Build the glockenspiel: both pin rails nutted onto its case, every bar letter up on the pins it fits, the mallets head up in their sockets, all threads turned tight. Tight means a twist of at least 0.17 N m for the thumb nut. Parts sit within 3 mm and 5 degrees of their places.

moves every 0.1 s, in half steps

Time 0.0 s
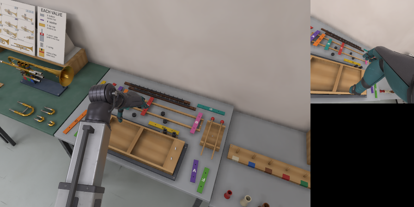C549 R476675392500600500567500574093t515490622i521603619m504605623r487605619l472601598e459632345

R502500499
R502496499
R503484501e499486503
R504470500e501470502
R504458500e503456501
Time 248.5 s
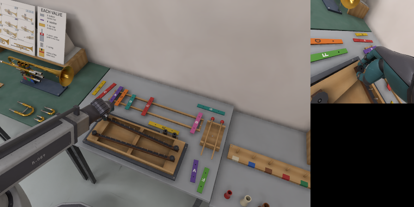C549 R435732428500600499500501600016t514531621i524562623m506563622r492528565l483531556e430674381

R497498499501588497500t505513496i498493498m500495498
R498498501501584497500t504511497i499493499r500501498
R496498502501582497500t504510497
R496498502501584497500
R497500504501592497500m500494498
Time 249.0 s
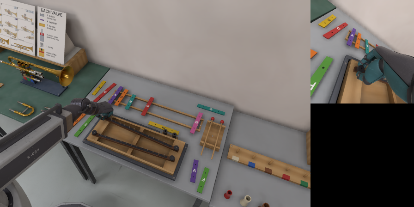C549 R435732428499600500569501572017t514532622i525563623m506564623r492529564l483531556e412673382

R499498503501598497500t504508497i498494498m500495498
R500498504501606497500t504508498
R500498504499612498500t504507498m500494498
R502498504499614498500t504509497
R502498504499614498500
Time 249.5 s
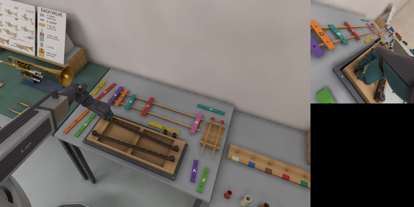C549 R435732428500600501600500493017t515531622i524563623m506564623r492529564l483531556e402675403

R502498504497614499500
R502498504498614501500t503510497
R502498504498616501500i499493498
R503498501498616501500
R503498501498616501500t503510497i499491498m500494498
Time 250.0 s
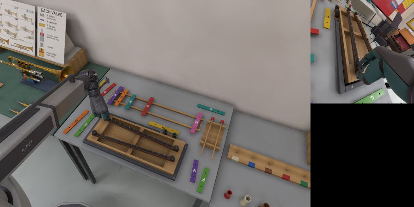C549 R435732428500600501536500407017t516531622i524564623m506563623r492529564l483531556e413676428

R503498501498612501500t502513496i498490498m500493498
R503498501498578501500t502515495i498489498m499492497
R503498501499532503500t502514495
Rt502512496i498492498m500494498
Rt502510497i498493499m500496499
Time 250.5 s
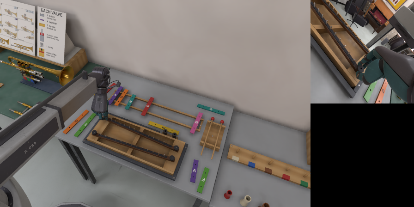C549 R435732429500600500492500400017t516531622i524563623m506563623r492529564l483531556e426676433

Rt501508498i499494499m500497499
Rt501503499i500497499m500498499
Rt500500499i501500500m500500499r501500500
R503496501500488500500t500499500i500501500r500499500
R503492501500472500500m500501500r499500500
R502490499502438499500t500499500i499500500r499500500
R502490499502404499500t500498500i499502500m500502500
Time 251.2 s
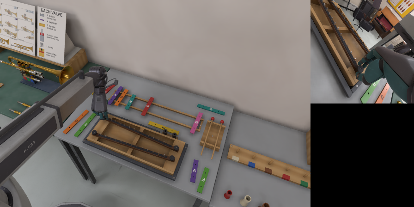C549 R435731429500600500506500400020t516530622i525565623m506565623r492528565l483531556e421675432

R500492500500384500500t500496500i500504500m500504500
R500496500500378500500t500498500i500504499m500503499
R500498500500380500500t500499500r500500503l500499504
R500498500501378497500i499501499r500501506l500500504
R501498497501378497500t499499500m501500500l500500506
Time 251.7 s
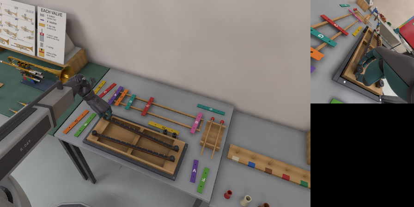C549 R435730429499600500589501455027t516527622i524569623m506569622r492529567l483531558e403673412

R498500496502380499500l500501509
R499500498503380501500r500501503
R501500497503380501500r500501503l499501505
R501500497503390501500r499501503
R501498497504404500500r499501503l500501502
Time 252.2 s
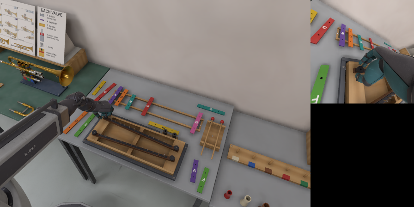C549 R434730428499600498576502565028t515526622i524569623m507569622r492531575l482532567e409672386

R504498498503412501500r499501503l501501503
R505500497503416501500l501501502
R506500499504416503500r500500501
R506498499504414503500l500500501
R504498500501400502500
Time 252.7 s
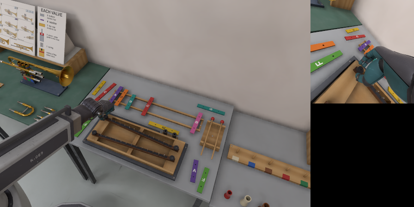C549 R434730428501600499509501600028t515526622i524569623m507569622r491532578l482533570e425672379

R503500501501386502500
R503500501502380504500
R504500500500380504500
R504498500500378504500
R504498500499378503500
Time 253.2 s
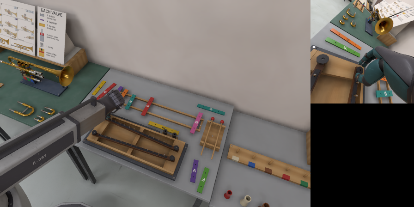C549 R434730428501600501417500556028t515526622i524569623m507569622r491531578l481532570e446673395

R504502500497380504500
R505504502496380502500
R504508503496378502500
R501510502496388502500
R503506501496432502500
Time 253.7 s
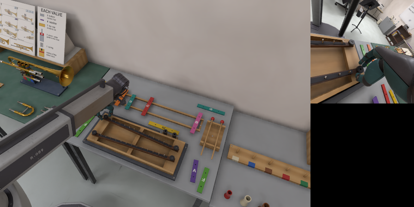C549 R435731428500600501410501456028t515526622i524569623m507569622r491531578l481532570e447676422

R503502501498474501500
hold
hold
Rt500502500i500501500m500499500
Rt500505500i500498500m500496500
hold
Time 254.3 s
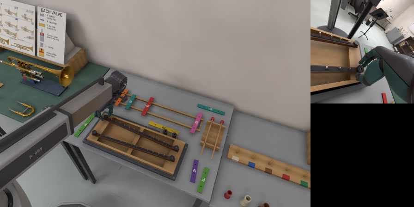C549 R435732428500600501416500446027t515527622i524570623m507569622r491531578l481532570e446676425

Rt500504500m500496500
Rt500499500i500498501m500497501
hold
Ri500496500m500501500
Rt501505499m500498499l501500500
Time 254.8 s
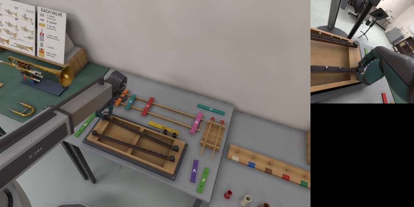C549 R435732428500600501416500446022t515528622i524566623m507564623r491531578l481532570e446676425

Rt501511497i500495499m500495498r500499496l501499498
Rl502499496
R502500499500510500500t501510497i499496499m499494498r500499496
R501500497500550500500t501512497i499495499m499494498r500499496l502500496
R501500497500590500500t501514496i499494499m499493498r500499496l502500496
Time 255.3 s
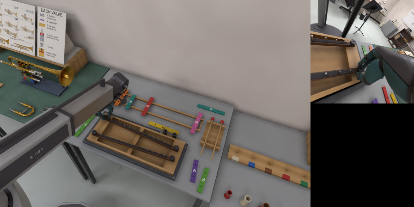C549 R435732428500600500406500467017t514530622i524563623m506563623r491530574l483531565e447676422

R501500497501610502500t502515495i499494498m500493497r500499496l501499496
R499498498503614501500t503516494i499493498m500493497r500499496l501499496
R499498498502616499500t504517494i499494498r500499496l500499496
R498498496502616499500r500499496
R497498499503614501500t505519493i499494498m500492496r500499496l500501498
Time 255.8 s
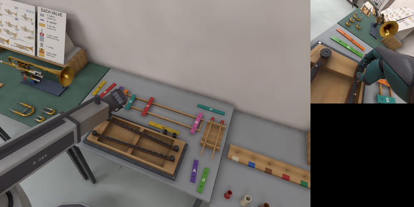C549 R435732428501600500422501563016t513531621i524562622m506563622r492528568l483530559e447675396

R497498499503614501500i498493498m500491496r500500496
R497498499502616499500r500500496l501501499
R497498499501612497500
R497498499503604496500
R497498499504592498500
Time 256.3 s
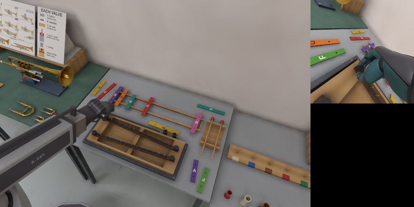C549 R435732428500600500509500600016t513531621i523563622m506563622r492528565l484531557e427674380

R496498500502584499500
R496498502502582499500
R496498502501582497500
R497498504501586497500t507517494i499491498m499489496r500501498
R497496504501596497500
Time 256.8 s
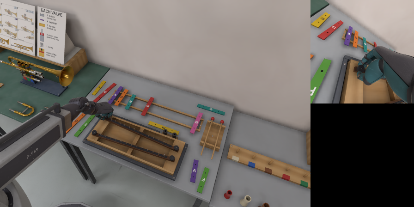C549 R434732428500600500570500571016t513532621i523564623m506564623r492528565l484531556e410674383

R500496504501604497500
R500498504499610498500
R500498504499614498500t505515495r500500498
R503496505499616498500
R503496505500616500500t503514495m500490496
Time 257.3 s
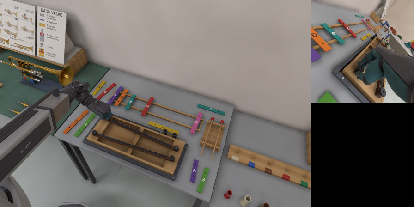C549 R434732428500600501598500481016t515532622i524564623m505563623r492529565l484531556e402675406

R502498504498614501500i498491498m501491497
R504498503498616501500t503513495i498492498m501492497l500500501
R503498501498616501500
R503498501498614501500t504512496
R503498501498616501500t505512496i499494498
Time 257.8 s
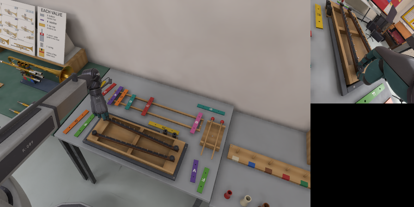C549 R435732429501600501525500403017t513531621i523563623m507563623r492529564l483531556e415676429

R503498501498594501500
R502496499499552503500t507513496
Rt508515495i498493499m499490496
R500498500t508517494i498492498m499488495
hold
Rt505509497i499496499m499494498r500500499
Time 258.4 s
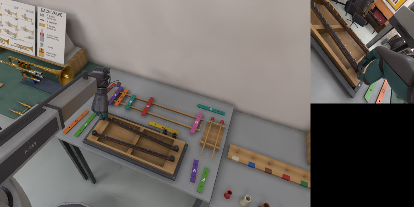C549 R435732429500600500492500400016t512532621i524563622m507564623r492529564l483531556e426676433

Rt500501500i500499500m500499500r500500499l501500500
R500496500500492500500t500499500i500501500m500501500r499500500l500500499
R500492500500478500500r499500500l499500500
R500490500501452502500t501499500i500501500m500501500r501500500l500500501
R502490499503418501500i500501500r501500500
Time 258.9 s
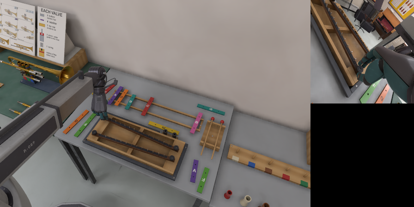C549 R435731429499600500509500400020t512530622i524565623m507566623r492529565l482531556e422675433

R502492499502390499500t500497500i500503500m500503500l501500500
R500494500499378498500m500503499
R500496500499378498500t501497500r499500503l500500502
R500498500502378499500t502499500r499501507l500500505
R500498500502378499500r499501505l499501510
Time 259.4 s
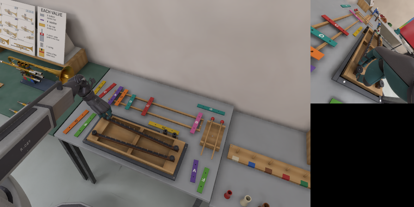C549 R435730429499600500594501467027t513527622i524568623m507569623r492529569l483531560e404673414

R499500498502376499500m499500500r500500503l500500506
R499500498502380499500t501500500r500501503
R499498498502380499500r500501503l500500505
R501498497504386500500r499501503
R503498496504400500500r499501503
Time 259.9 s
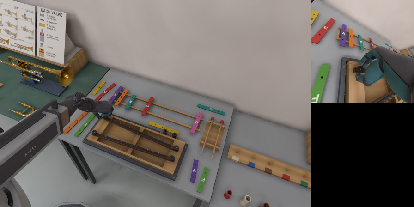C549 R434730428499600499575501566027t515527622i524568623m506569623r492531575l482531568e408672387

R504498498503412501500i499501500r500501503l500501502
R504500498503414501500l501501502
R504500500503416501500r500500501
R504498500503416501500
R504500500503408501500l500501501
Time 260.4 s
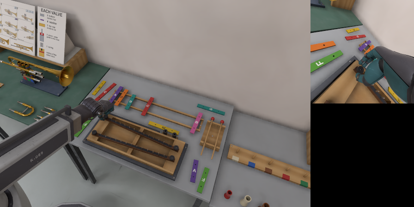C549 R434730428500600499508501600027t515527622i523569623m506569623r491531578l482532570e423672380

R504502500502394504500
R504506500502382504500
R505510502502378504500
R505510502502406504500
R504504500501454502500
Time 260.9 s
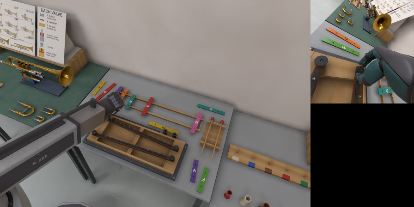C549 R434732428500600501429500570027t515527622i523569623m506569623r491531578l482532570e444675391

R504500498
hold
Ri500501500
Rt500503500i500497500m500497500
Rt500504500i500496500m500496500
Rt500504500m500496500
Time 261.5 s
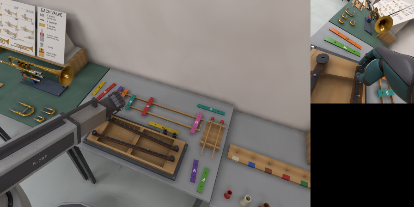C549 R434732428500600501425500567023t515528622i523567623m506567623r491531578l482532570e445675392

Rt500499500i500496500m500496500
Ri500496500m500496500
Ri500496500m500501500
Rt502513497i500496499m500495498r500499498l501500499
Rt502521493i499493498m500491496r500499496l501499496
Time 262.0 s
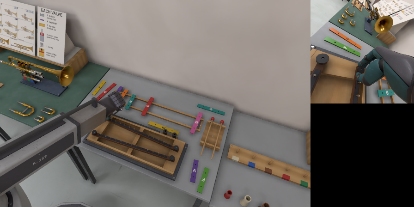C549 R434732428500600501425500567019t515529622i523562623m506565623r491531578l482532570e445675392

Rt502516495i499495498m500492497l502499496
Rt502517494i499493498m500491496r500499496l502499496
R500500500500518500500t502520492i499491497m499489495r500499496l502500496
R500500500500548500500t502522491i498490497m499488495r500499496l501499496
R500498500500568500500t503523490i498490497m499488495r500499496l501499496
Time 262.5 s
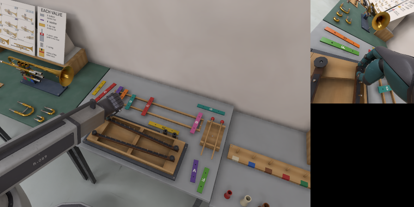C549 R435732428500600500432500573016t514531621i524561622m506564622r492530573l484531563e442675389

R501498502500576500500t505526488i498489497m500486494r500499496l500499496
R501500502502576499500t508528488i498489497m500484494r500499496
R501498502502576499500t511530486i498488496m499482492r500499496
R503498501502576499500t514531485m498481491r500500496l500501499
R504500500500576500500t514529487i498491497m498481491r500500496l500501499
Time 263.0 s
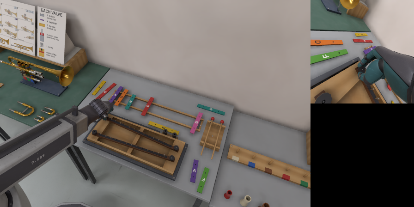C549 R434732428500600500492500600013t510533621i524557621m507566623r492528568l483530558e427674380

R504500500500576500500t511525489i498494498l500501499
R504500500499578498500t510523490m498480491r500500497
R506500499501576497500t510522490i498494498m497482492
R508498498501576497500t505518492i499496499m497480492r500501498
R512498497499578498500t499514494i499497500m498478491
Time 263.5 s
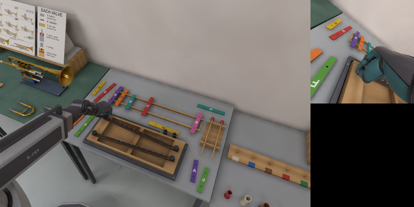C549 R433732429499600501556499583004t521541618i522553620m507566623r492528565l483531557e412674382

R512498497497578499500t497512495m499477490
R511498495497578499500t496515494i499496499m499483494
R509500491497578499500t496508497i501500500m497487496
R508498489496560497500t496504498i501504501m497489496
R507500488496530497500t496501499i501507502m498490496
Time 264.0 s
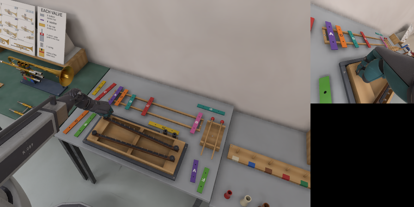C549 R434732430500600503595499531003t520541619i522551620m508567625r492529564l483531556e403674394

Rt497500500i501508502m498490496l501500501
R506500488t497499500i501509502m499491497r499500500l501500502
Rt496498501i501507502m499492498r499500501
Rt498500500i500503501m500496499
Rt499502499i499494498m500501500r500500499l500500499
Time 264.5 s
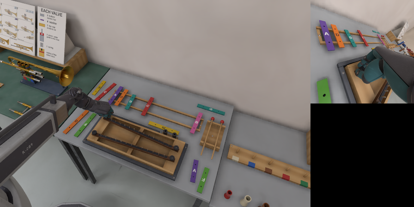C549 R434732430501600502597499523010t522537620i524557622m507568624r492529565l483531557e403674395

Rt499502499i499494498m500502500
Rt498501500i499496499m500502500
Rt498500500m500502500
Rt497499500i499497500m500502500
R504502494t496494500i499501500m500505499r500500501l500500502
Rt494487501i500512501m500506499r500501507l500501505
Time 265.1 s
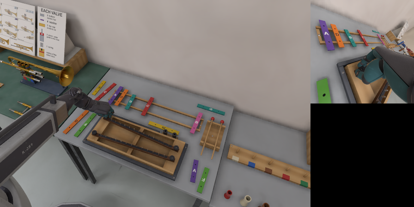C549 R434732429501600502597499523017t520533620i524559622m507572624r492529566l482531557e402674395

Rt493484501i500513500r500501506l500500506
Rt495489501i499516499m499501499l500501509
Rt499498500i499506499m499498499r499502507
Rt500502500i500501500m500497499r499501503
Rt501503501i501497501m500497500r500501503
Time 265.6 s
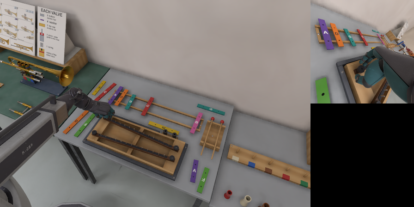C549 R434732429501600501597499523035t515523621i523573622m506573623r491531575l482532567e403675395

Rt500501501r500500502l500501502
Rl500501502
Rr500500502
Rl500500501
Rl500500502
Rt500501500i500498500
R500488500t500504500i500495500m500496500
R497472499500498500500t500506500i500494500m500495500
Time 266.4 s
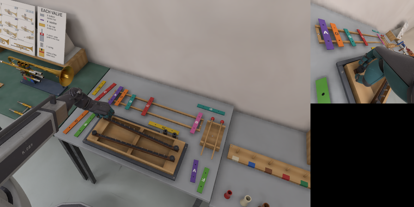C549 R434731429501600501597499523030t515524622i524569623m506571623r492531578l482533570e402674395

R480464501500486500500i500494500m500495500
R456466501501466502500t500505500m500495500
R445482502501444502500t500505498i499496499m500498499r500500499
R448500503501426502500t501514495i499492498m500493497r500499497l501499498
R456514506501418502500t500501500i500499500m500499500r500500499l500500501
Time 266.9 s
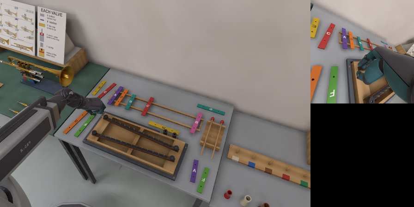C549 R425725429500600501586499551015t515533621i523562623m506564622r492531578l482533570e398668386

R459518511502414504500t501505499i500498500m500497500r500500498l501500499
R459518511502412504500t501510497i499495499m500495499r500499496l501499497
R458516505502414504500t500499500i500501500m500501500r500500501l500500501
R458518496502416504500t499492503i501505501m500503501
R455518490501416506500
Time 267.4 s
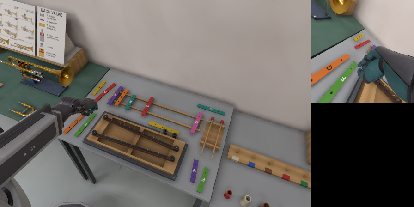C549 R411730431498600500519500598008t516538620i523560622m506561622r492531577l482532569e404672380

R455518490501414506500
R454516493501414506500i500501500
R454516496500412504500
R453516498500414504500
R453512500498414505500
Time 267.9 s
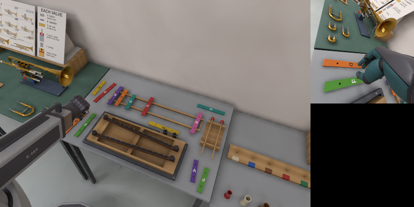C549 R398734429497600498445500584015t515532622i524563623m506563622r492531578l482532570e411676386

R452506501496414506500
R463500502497436504500
R483500502499468503500
hold
hold
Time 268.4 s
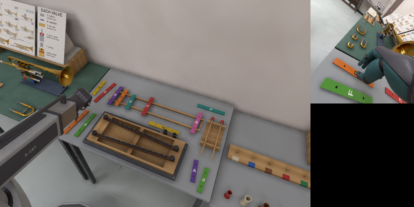C549 R391735429497600496414500551016t515532622i524563623m506563622r492531578l482532570e411677397

hold
R500514500499496503500
R500528500500492504500
R500534500
R502532499499498503500
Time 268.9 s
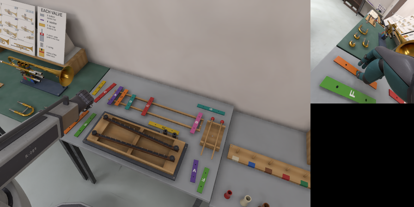C549 R390739429495600496412498548016t515532622i524563623m506563622r492531578l482532570e412682399

R502526499
R502520499
hold
R502506499
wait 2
R501506502500500500500
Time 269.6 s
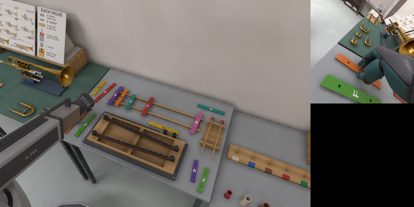C549 R390743429495600495412498548015t515533622i524563623m506563622r492531578l482532570e412685399

Rt500498500
hold
hold
Rt500500501m500499500
Rt500503501i500496499m500496500
hold
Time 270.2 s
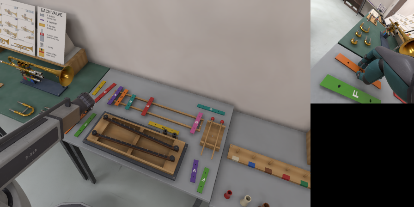C549 R390743429495600495412498548013t515533622i524561622m506561623r492531578l482532570e412685399

Rt500503501i500498500m500496501
Rt500504500m500501500
Rt500505500
Ri500498499
Rt500506500i500495499
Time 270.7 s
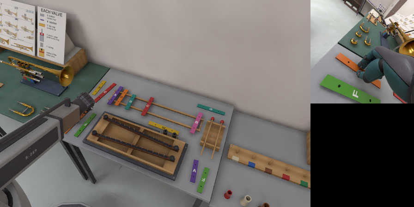C549 R390743429495600495412498548010t515536622i524559622m506562623r492531578l482532570e412685399

Rt500505500i500499500
Rt500505500
Rt500505500i500499500
Rt500506500i500495499
Rm500499500
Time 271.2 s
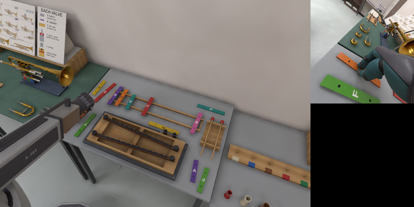C549 R390743429495600495412498548005t515539623i524556621m506562623r492531578l482532570e412685399

Rt500503499i500499500
Rt500507497i499499500m500496499r500500498l501500500
Rt501511494i499497499m500493497r500499496l501499497
Rt501514494i499495499m499492497l502499496
Rt501514494r500499496
Rr500499496l502500496
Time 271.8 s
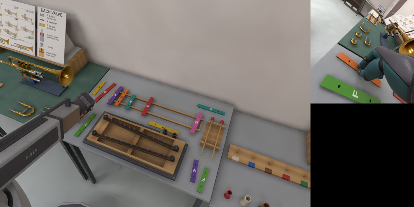C549 R390743429495600495412498548001t515541622i523551620m506563623r492530575l483531566e412685399

Rr500499496l501499496
Rm500492497r500499496l501499496
Rr500499496l501499496
Rr500499496
Rr500499496
R502506499r500499496l500501499
R503504501
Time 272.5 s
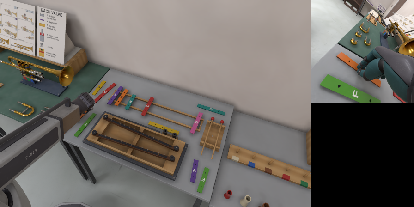C549 R390743429495600495412498548001t515541622i523551620m506563623r492528568l484530559e412685399

hold
R503502501r500500497l500501499
R502496499
R501490502
R501484502
R502482499
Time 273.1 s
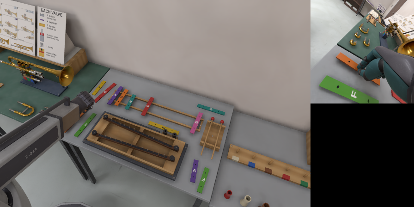C549 R390741429495600495412498548000t514542622i523551620m506564623r492528565l483531557e412683399

hold
hold
R503500501
hold
R504494500
R515476495
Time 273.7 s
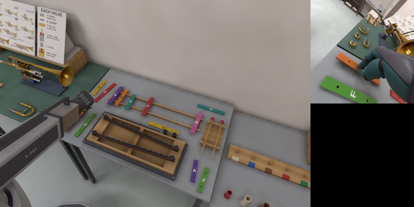C549 R390739429495600495412498548000t514542622i523551620m506564623r492528565l483531557e412682399

R529454491
R546440485500498500500
R557442479
R570456475501496502500
R580472473503496501500
